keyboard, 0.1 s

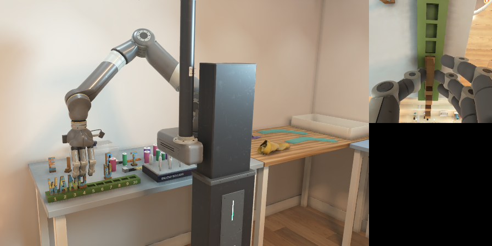R -412 455 1203, 0 100 -2, 53 -2 -85, 9, tips 0 -18 177, 30 26 178, 0 14 178, -30 26 178. Base. Camera 555, 0 21 98, 100 -2 0

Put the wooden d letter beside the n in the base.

> d1 f3 x9
